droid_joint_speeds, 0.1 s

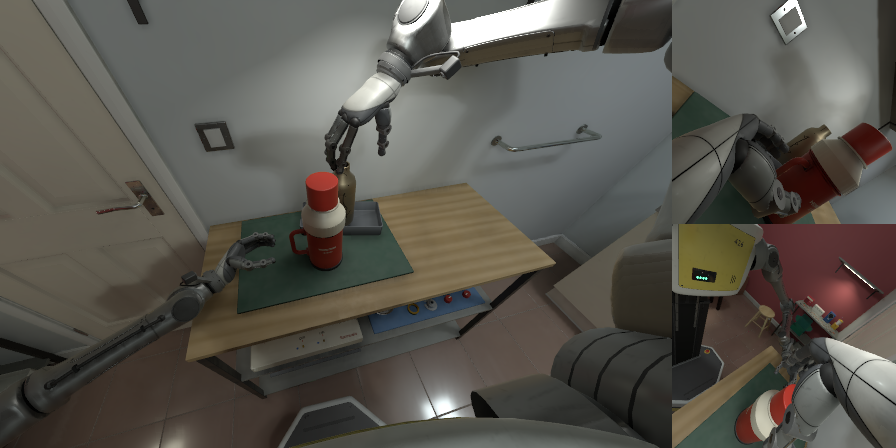R joints 116 68 -114 94 -22 67 95, 542 -152 1256, 0 0 -100, -32 95 0, 101, tips 9 -7 133, 25 109 135, 7 112 135, -12 109 131. L joints 19 54 -49 118 91 6 48, 557 93 989, 1 -100 0, -100 -1 0, 59, tips 12 -13 134, 25 -88 135, 6 -89 135, -12 -89 131. Torso joints 797. Base. Head -11 46. Camera 134 -16 1498, 68 -14 -72, -19 -98 0

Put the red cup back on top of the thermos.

[0.07, 0.25, -0.02, 0.12, -0.06, 0.13, -0.01, 0.03, 0.000, 0.000, 0.000, 0.000, 0.000, 0.000, 0.000, 0.000, 0.000, 0.000, 0.000, 0.000, 0.11, 0.15, -0.10, 0.10, 0.43, 0.10, -0.31, 0.43, 0.000, 0.000, 0.000, 0.000, 0.000, 0.000, 0.000, 0.000, 0.000, 0.000, 0.000, 0.000, -0.011, 0.000, 0.000, 0.00, 0.00, 0.00]
